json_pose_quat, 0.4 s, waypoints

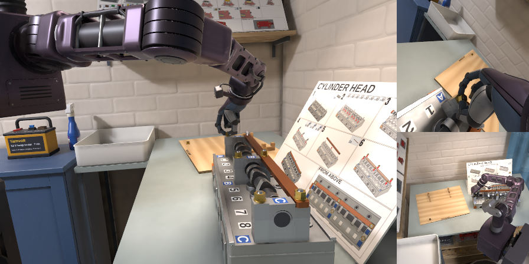R 418 -362 129, 0 0 -100, 49 87 0, 1, tips 10 28 91, 21 47 92, 5 37 58, -8 34 53, -17 33 48. Base. Camera -168 -767 294, 73 65 -21, 65 -76 -5
{"arm": {"position": [0.418, -0.362, 0.129], "rotation": [0.001, -0.254, -0.967, 0.002], "gripper": 0.001, "thumb": [0.010, 0.028, 0.091], "index": [0.021, 0.047, 0.092], "middle": [0.005, 0.037, 0.058], "ring": [-0.008, 0.034, 0.053], "little": [-0.017, 0.033, 0.048]}, "base": [0.000, 0.000, 0.000]}

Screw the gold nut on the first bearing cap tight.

{"arm": {"position": [0.420, -0.362, 0.130], "rotation": [0.000, -0.254, -0.967, 0.002], "gripper": 0.002, "thumb": [0.008, 0.027, 0.090], "index": [0.022, 0.050, 0.091], "ring": [-0.008, 0.034, 0.052], "little": [-0.017, 0.034, 0.048]}}
